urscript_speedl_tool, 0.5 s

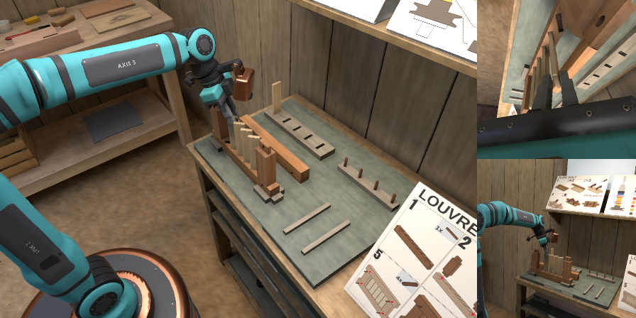R -67 583 765, 33 94 -10, 30 0 95, 15. Base. Camera 771, -6 70 72, 100 9 0

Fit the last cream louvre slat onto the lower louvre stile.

speedl(in_tool([-0.051, 0.098, -0.047, -0.13, 0.01, -0.34]), a=5)
rq_move(221)
set_base([0.000, 0.000, 0.000])
